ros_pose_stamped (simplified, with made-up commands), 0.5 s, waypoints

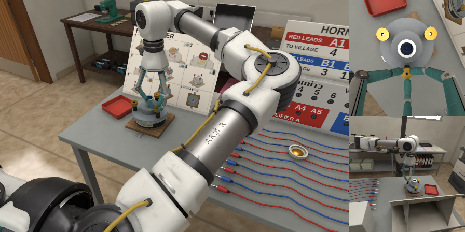R 590 -71 933, 0 0 -100, 38 -92 0, 17, tips 0 -15 200, 12 6 199, -13 10 200. Base. Camera 0 -333 1385, 75 25 -61, 32 -95 0
pose: {position: {x: 0.5899, y: -0.0706, z: 0.9326}, orientation: {x: 0.981, y: 0.195, z: -0.001, w: 0.000}}
gripper: {position: 0.0168}
thumb: {thumb_x: 0.0000, thumb_y: -0.0149, thumb_z: 0.1996}
index: {index_x: 0.0116, index_y: 0.0063, index_z: 0.1995}
middle: {middle_x: -0.0131, middle_y: 0.0096, middle_z: 0.2001}
base: {forward: 0.0000, left: 0.0000, turn_left: 0.000}

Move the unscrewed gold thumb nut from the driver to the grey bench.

pose: {position: {x: 0.5902, y: -0.0712, z: 0.9251}, orientation: {x: 1.000, y: -0.006, z: 0.001, w: 0.001}}
gripper: {position: 0.0348}
thumb: {thumb_x: 0.0000, thumb_y: -0.0236, thumb_z: 0.1994}
index: {index_x: 0.0207, index_y: 0.0119, index_z: 0.1997}
middle: {middle_x: -0.0208, middle_y: 0.0124, middle_z: 0.1994}
base: {forward: 0.0000, left: -0.0001, turn_left: 0.000}
